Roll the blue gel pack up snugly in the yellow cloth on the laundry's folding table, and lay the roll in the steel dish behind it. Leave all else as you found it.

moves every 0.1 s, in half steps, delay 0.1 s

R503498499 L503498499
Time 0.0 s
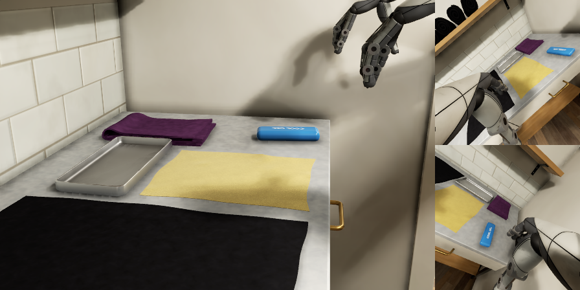C519 R585532520500600500407500537104t509490633i525612635m507613635r489613631e676532538 L570529413500600500593500463104t509510633i525388635m506387635r489387631e607532334

B500505500
B501518500
B501534499
B502545499
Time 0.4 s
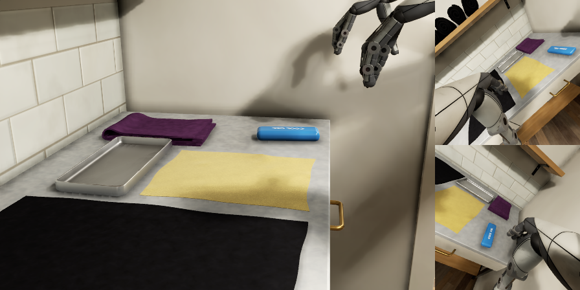C519 R584533517500600499407500537104t509490633i525612635m507613635r489613631e675532536 L569529410500600499593500463104t509510633i525388635m506387635r489387631e606532332

B502546500
B502539500
B501523500
B502509500
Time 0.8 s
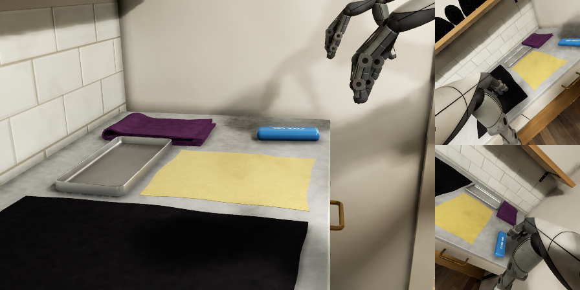C519 R576532497501600501407500537104t509490633i525612635m507613635r489613631e668532519 L560530390501600501593500463104t509510633i525388635m506387635r489387631e599532315

B508505502
B518511505
B527518508
B535525511
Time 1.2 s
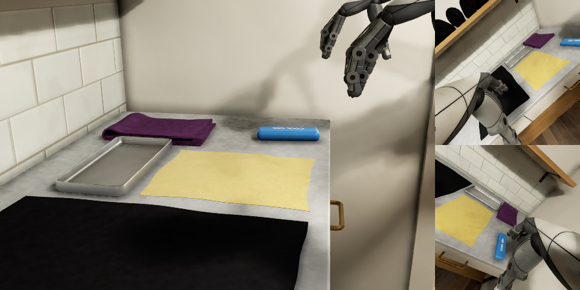C519 R571532499500600499407500536104t509490633i525612635m507613635r489613631e663532517 L557528392499600499593500464104t509510633i525388635m506387635r489387631e594532313

B542531513
B548535514
B551537515
B552538515
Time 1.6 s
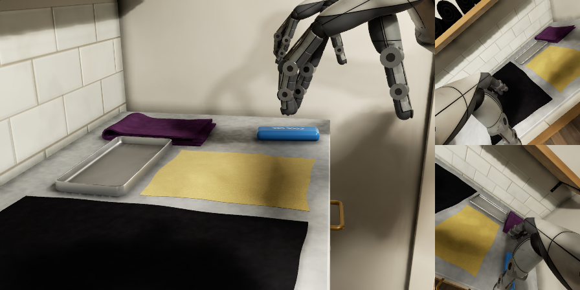C519 R544532485500600500405500532104t509490633i525612635m507613635r489613631e637532509 L533530378500600500595500468104t509510633i525388635m506387635r489387631e577532303

B551537515
B549535515
B546533515
B541529512
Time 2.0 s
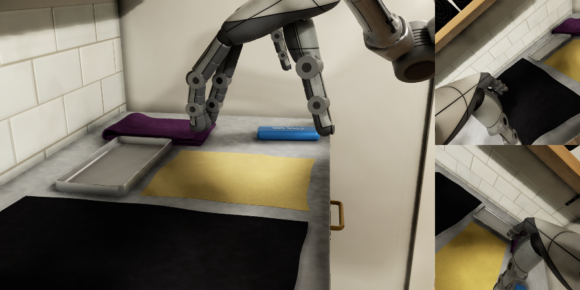C519 R514532471501600500404501528104t509490633i525612635m507613635r489613631e607532499 L508530363500600500596500472104t509510633i525388635m506387635r489387631e556532290

B534524510
B525518508
B516512505
hold
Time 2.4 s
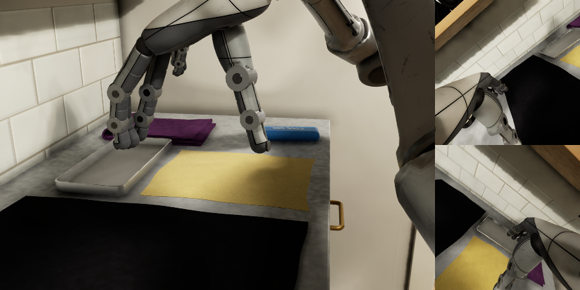C519 R496533462501600500403501525104t509490633i525612635m507613635r489613631e586532492 L493530354501600500597499475104t509510633i525388635m506387635r489387631e541532281

hold
hold
R514500517500484500500t500503501i500497501m500497500r500497500 L507500517500502500500t500497501i500503501m500503500r500504500e490488499 B501500500
R523506528500468500500t501507501i500493501m500493500r500493500 L507506532500504500500t501493501i500507501m500507500r500507500e480478502
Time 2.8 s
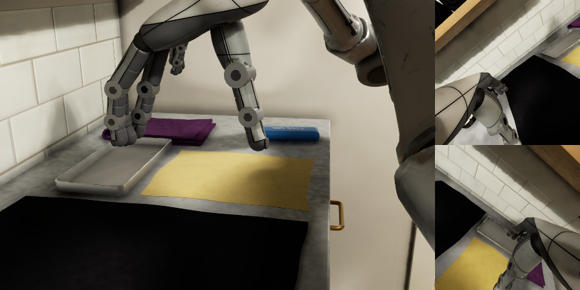C519 R497532462500600500403500524104t509490633i525612635m507613635r489613631e584532491 L494529354500600500597500475104t509510633i525388635m506387635r489387631e540532280

R534510544500460500500t501509500i500490500m500490500r500490500 L510510547500504500500t502490500i500510500m500510500r500510500e477486520
R546510554500460500500t502510500i500490499m500489500r500490500 L517510558500504500500t502490500i500510499m500511500r500510500e479502539
R554508561500460500500t502509500i500491499m500489500r500490500 L524512564t501491499i500509499m500511500r500510500e482512551
R554510561498462499500t501504500i500496500m500495500r500495500 L524514564500504500500t501491500i500509500m500511500r500510500
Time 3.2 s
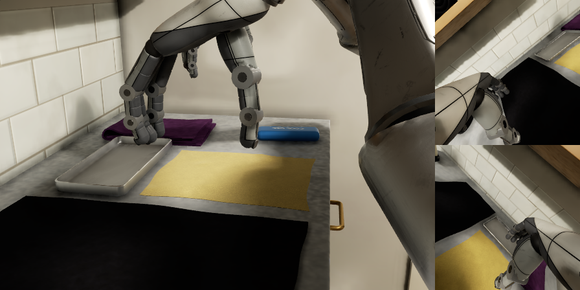C519 R503534471500600501400501496082t511502634i525599635m506600635r489601631e595531500 L496532364500600500596500472082t511498634i525400635m506400635r489399631e535530284

R551512558498462499500t501504500i500497500m500496500r500496500 L520516563500504500500t502490500i500510500m500510500r500511500
R548514555500462500500t500503500i500497500m500499500 L517518560502504501500t502490500i500510500m500510500r500511500
R548516555500462500500t500512500i500492500m500496500 L517520558502504501500t502489500i500510500r500510500
R548516555498462499500t500501500i500499500m500499500 L520520557500504500500t501497500i500505500m500505500r500505500
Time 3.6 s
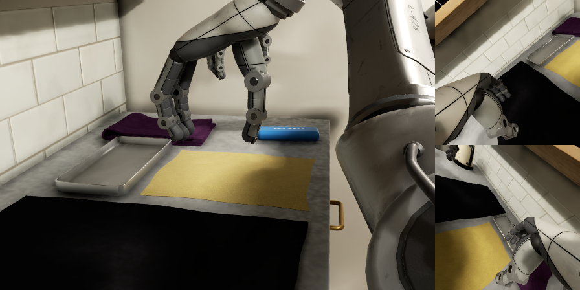C519 R514537484500600501405500468072t511507634i525594635m506595635r489596631e611527510 L500536378500600500595500469057t513486634i525413635m506413635r489413631e533533295

R549516556498460499500i500502500 L520522557500504500500t500497500i500504500m500504500r500503500
R548518555500460500500e542480520 L519524559502506501500t500499500m500501500
R546520553500462500500e533484515 L518526556t501487498i500508499m500503499
R546522553500462500500e527484513 L517528554500504500500t500499500i500501500m500501500
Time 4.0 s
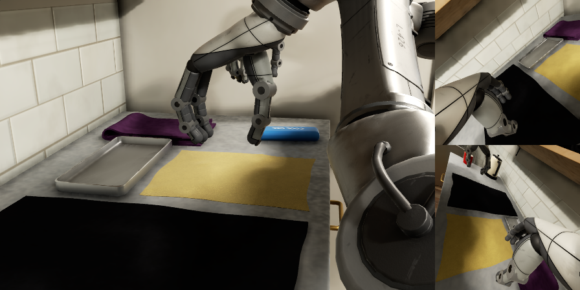C519 R523541496500600500419499442070t512508634i525594635m506594635r489596631e623523516 L503541391500600500594500466048t513481634i525418635m506417635r489417631e532535305

R546524553501460498500 L517530554500504500500t500495500i500503500m500503500
R546528553501460498500 L517530554502504501500t499505501i500497501m500500501
R545530550500462500500 L517532552502504501500
R544532547500462500500 L518536550500504500500m500499500
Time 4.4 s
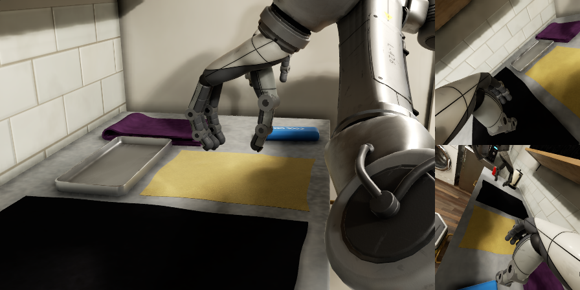C519 R533547507500600499438499421071t512507634i525595635m506594635r489596631e629519519 L506547402500600500593500464042t514478634i525420635m506419636r489417631e533538314

R542536547503460499500 L516538547502504501500t500501500i500499500e505506529
R539542544503460499500 L514542542502504501500
R534550538501460498500 L513548538502504501500
R530554532501462498500 L511552531500504500500
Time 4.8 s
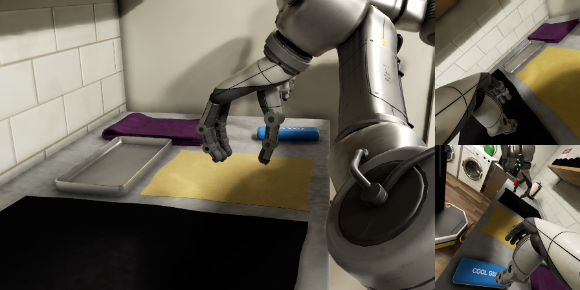C519 R541556518500600499463499407071t512507634i525595635m506594635r489596631e630517520 L509556413500600499592500461045t514480634i525419636m506418635r489417631e535540320

R521550521500462500500 L508548521500504500500
R512542508502464501500 L505538510502504501500
R504522499503476499500 L504522501
R501504498
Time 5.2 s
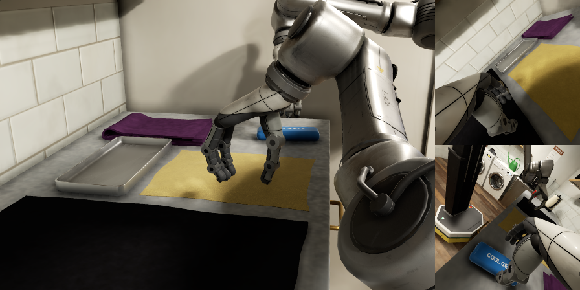C519 R545567522500600499489499401071t512507634i525595635m506594635r489596631e626518519 L511566417500600499591500458045t514480634i525419636m506418635r489417631e538543322

hold
hold
hold
hold
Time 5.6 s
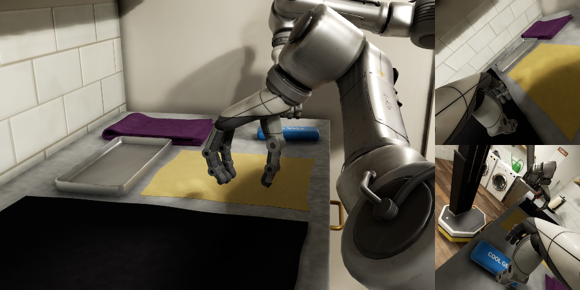C519 R545567522501600499491500400071t512507634i525595635m506594635r489596631e624518519 L511566417500600500591500458045t514480634i525419636m506418635r489417631e538543322

R502496494 L501496496
L502496494
R504496495
hold
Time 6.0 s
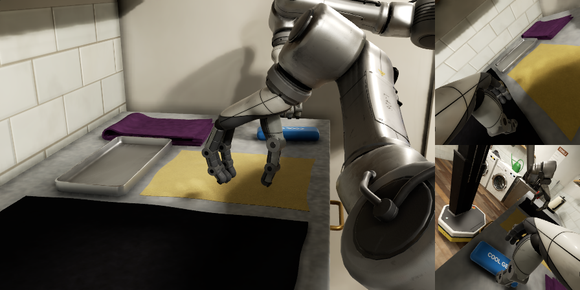C519 R545567522501600500491500400071t512507634i525595635m506594635r489596631e624518519 L511566417500600500591500458045t514480634i525419636m506418635r489417631e538543322

L503498497
hold
R501506498
R501528498
R500546500500498500500
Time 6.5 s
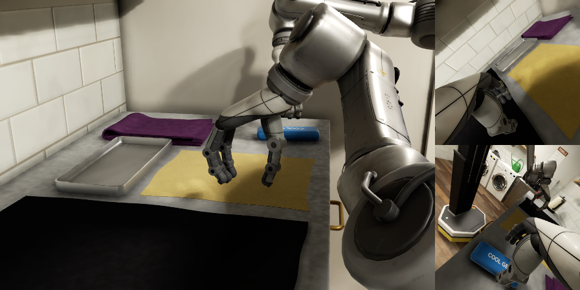C519 R545567522501600500491500400071t512507634i525595635m506594635r489596631e625518519 L511566417500600500591500458045t514480634i525419636m506418635r489417631e538543322

R502554501 L501498498
R502548501t500503500i500496500m500497500r500497500
R501534498t501506500i500493500m500493500r500493500
R501518496502498501500t501509500i500490500m500490500r500491500
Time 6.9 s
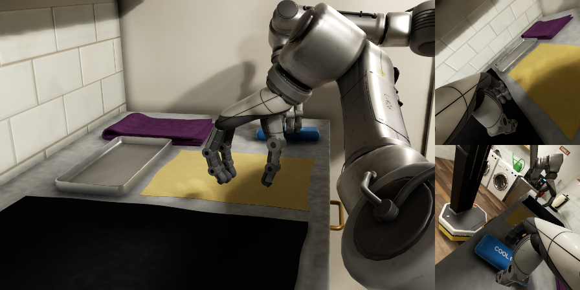C519 R545578522501600499492499400070t512508634i525594635m506594635r489595631e623522516 L511566417500600500591500458045t514480634i525419636m506418635r489417631e538543322

Rt502510500i500490500m500489500r500490500
Rt501504500i500500501m500495500r500495500
Rt500501500i500499500m500500499r500495500
R503498499t500508499i500496499m500499499r500496500
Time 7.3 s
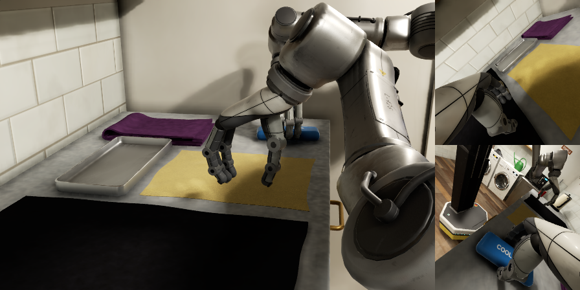C519 R545581522501600500493500400053t513515634i525585636m506584636r489584631e622523516 L511566417500600500591500458045t514480634i525419636m506418635r489417631e538543322

Rt501515498i499491499m500497499r500498500
Rt501517498i499491499m500495500r500498500
R501488498t501518497i499490499m500494499r500497499
R501470496t501518497m500494499
R498454493500508500500t501518497i500490499m500494499
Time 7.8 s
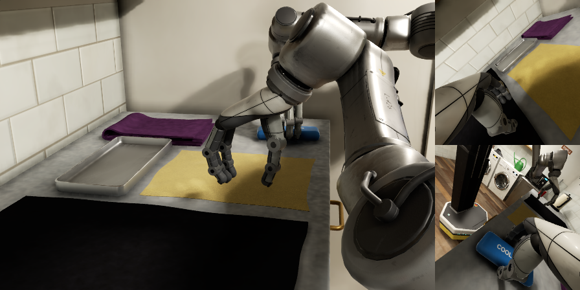C519 R545580522501600500493500400051t513516634i524584635m506584635r489583632e622523516 L511566417500600500591500458045t514480634i525419636m506418635r489417631e538543322

R495450484499522502500t501518498
R488456471499534502500t501518498r500498500
R482464459500538500500t501518497
R475470452500540500500t501518497
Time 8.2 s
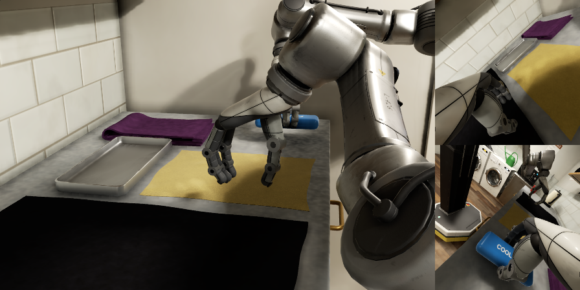C519 R543571519500600500479500402051t513516634i525584636m507584635r489583631e627521517 L511566417500600500591500458045t514480634i525419636m506418635r489417631e538543322

R472474449499540502500t501518497
R473478447499538502500t501518497
R471482445499538502500t501518497
R472486443500538500500t501518497
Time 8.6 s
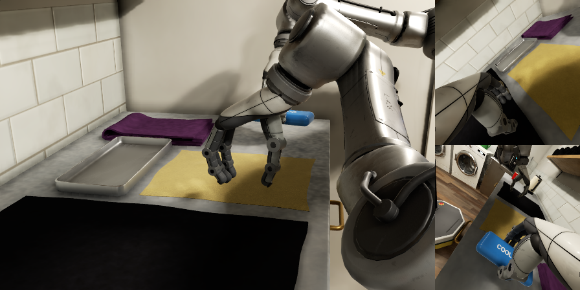C519 R537566509500600500452500412051t513516634i525584636m507584635r489583631e631525515 L511566417500600500591500458045t514480634i525419636m506418635r489417631e538543322

R472488443500540500500t501518497e499534477
R472490443499540502500t501518497
R471492445499538502500t501518497
R471494445499538502500t501518497
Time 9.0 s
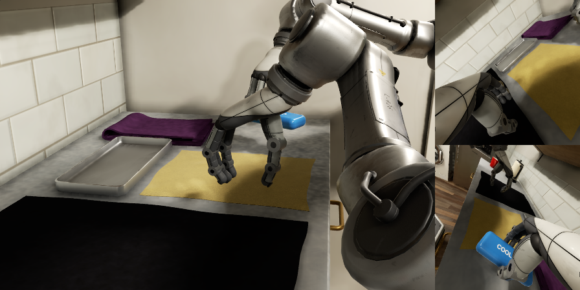C519 R531564498501600500428500430051t513516634i525584636m507584635r489583631e632531511 L511566417500600500591500458045t514480634i525419636m506418635r489417631e538543322

R470494444499538502500t501518497
R472496443500538500500t501518497
R472498443500538500500t501518497
R471502445500540500500t501518497e471548447
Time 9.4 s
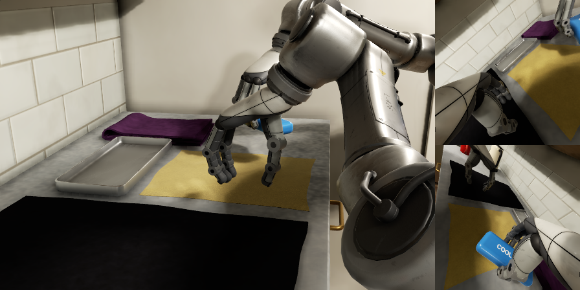C519 R524564487500600499412500453051t513516634i525584636m507584635r489583631e629538505 L511566417500600500591500458045t514480634i525419636m506418635r489417631e538543322

R471504445501540503500t501518497
R472504443501538503500t501518497
R471506445502538501500t501518497
R471512447500538500500t501518497
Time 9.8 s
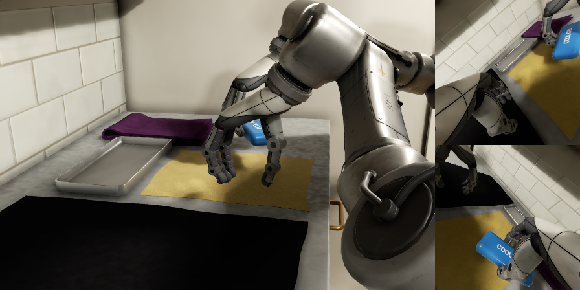C519 R518565475500600499402499480051t513516634i525584636m507584635r489583631e623548493 L511566417500600500591500458045t514480634i525419636m506418635r489417631e538543322

R473518447500538500500t501518497
R477524453502538501500t501518497
R485524468502538501500t501518497
R493520481500532500500t501518497
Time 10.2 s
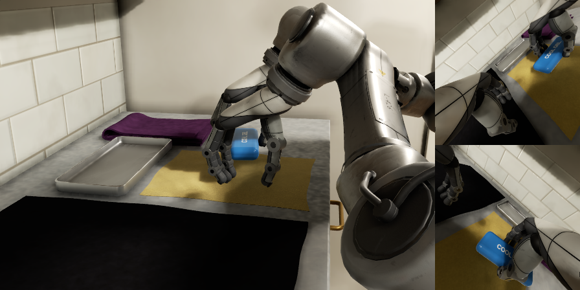C519 R512569465500600499400500508051t513516634i525584636m507584635r489583631e615556479 L511566417500600500591500458045t514480634i525419636m506418635r489417631e538543322

R501510492t501518497
R503502499502504501500t501518497
R502498501t501518497
Rt501518497
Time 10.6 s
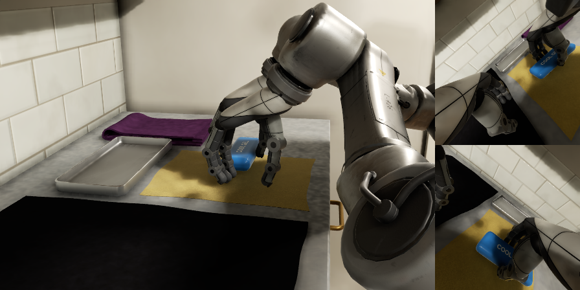C519 R511572463499600499403499523051t513516634i525584636m507584635r489583631e614558473 L511566417500600500591500458045t514480634i525419636m506418635r489417631e538543322

R499506497t501518497
R495524494t501518497
R495534494t501518497
R497530495500498500500t501518497
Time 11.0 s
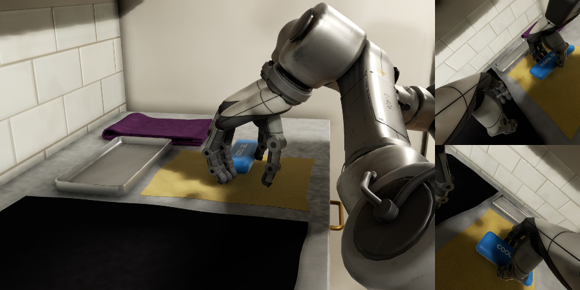C519 R510575463499600500403499523051t513516634i525584636m507584635r489583631e615559472 L511566417500600500591500458045t514480634i525419636m506418635r489417631e538543322

R499520496t500510499i499494499m500497499r500498500
R501512496t500501500i500499500m500499500r500499500
R503504499500500500500t500499500i500501500m500501500r500501500
hold
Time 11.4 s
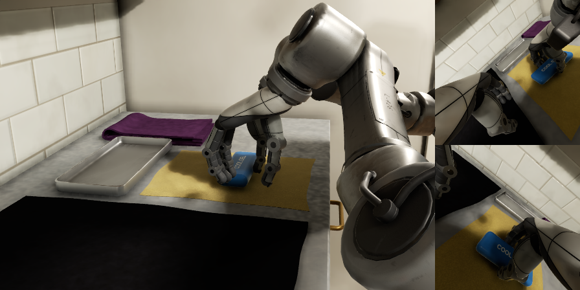C519 R510580462499600500402500522052t513515634i525584636m507584635r489583632e616560471 L511566417500600500591500458045t514480634i525419636m506418635r489417631e538543322

Rt500500499i500501500m500501500r500502500
Rt500499500i500501500m500502500r500502500
Rt499496500i500505500m500505500r500505500
Rt499494500i500506500m500506500r500507500
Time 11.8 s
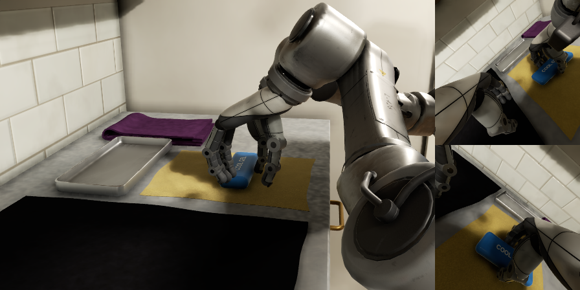C519 R510580463500600500402500522057t512513634i525586636m507586636r489586632e616560471 L511566417500600500591500458045t514480634i525419636m506418635r489417631e538543322

Rt499497500
R501488496
R501466496t500501500
R511452504500498500500t501504500i500497500m500496500r500497500 L508500502
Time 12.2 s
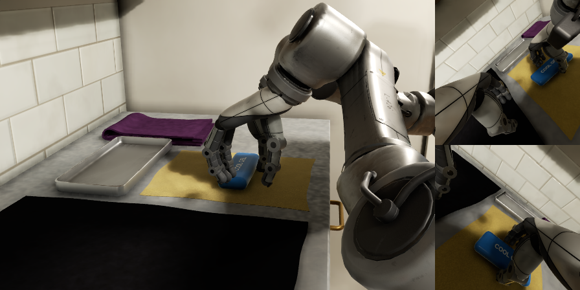C519 R510579462500600500402500522066t512509634i525591636m507591636r489592631e616559471 L511566417500600500591500458045t514480634i525419636m506418635r489417631e538543322

R532456512501496498500t501506500i500494500m500495500r500495500 L521506513499500497500
R553470523499492496500i500495500m500495500r500495500 L536512526
R571480533499492496500t501504500i500495500m500495500r500495500 L549514539499500497500
R580488538499492497500t501504500i500495500m500495500r500495500 L556516543499498497500e517508545
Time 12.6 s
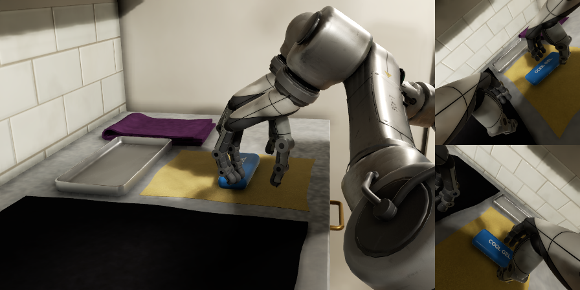C519 R517571466501600499402501518055t513515634i525586636m507586636r489587632e618558475 L516568420501600499591499458045t514480634i525419636m506418635r489417631e540544325

R585496537499490497500t501504500r500496500 L558514544e516508547
R585504537499490496500t500501500i500499500m500499500 L556518543499498497500e521510547
R583512537499492496500t500506499i499496499m500498499 L554522542
R574522532501492496500t500501500i500499500m500499500 L547524536499500497500
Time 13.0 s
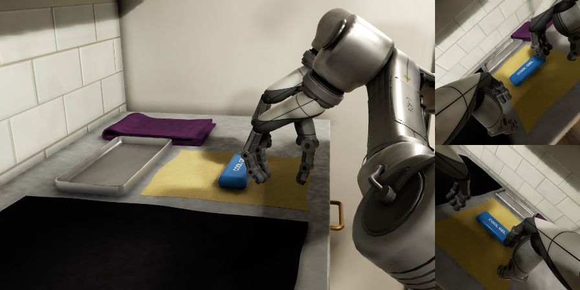C519 R535571474503600499401503511048t513518634i525582636m507582636r489583632e635556482 L528572430503600498591496460045t514480634i525419636m506418635r489417631e544547335

R557532525501492496500t500501500 L536528526499500497500
R535538515499492497500i500502500m500501500 L521532513
R515540505 L508536502
R505534497 L503532499503500499500
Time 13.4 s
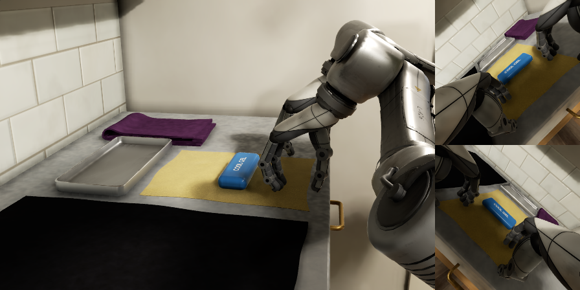C519 R545578480504600499400505506045t514520634i525581635m507581635r489583632e650553485 L534578435504600497592495460045t514480634i525419636m506418635r489417631e549549341

R504522495 L503520497
R510508495502500501500 L512510495
R525502493 L526504491
R535502490 L537504489499500502500e510508495
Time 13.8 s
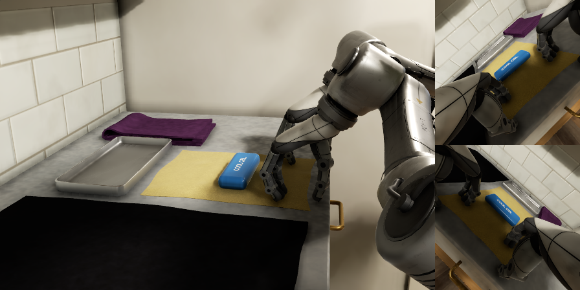C519 R546582479504600499400504506046t514520634i525582635m507582635r489583632e653554483 L535582435504600499592495460046t514480634i525417636m506418635r489417631e551550340

R539502489499500502500i500499500 L542504486499500502500e510508495
R539502489i500498500 L540504486m500501500
R537502489 L540504486500500500500
R537502489502500501500 L540504487i500503499
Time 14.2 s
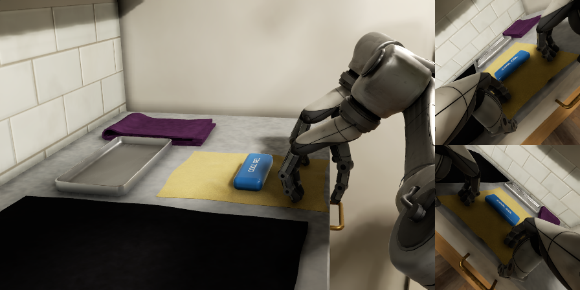C519 R554582477502600499400502506046t514520634i525582635m507582635r489583632e661553481 L543582433503600499592497460046t514480634i525417636m506418635r489417631e554552338

R537502489501500503500m500499501 L540504487499500502500
R532502491 L533504489
R519502493 L519502493i500502500
L508502496i500500501
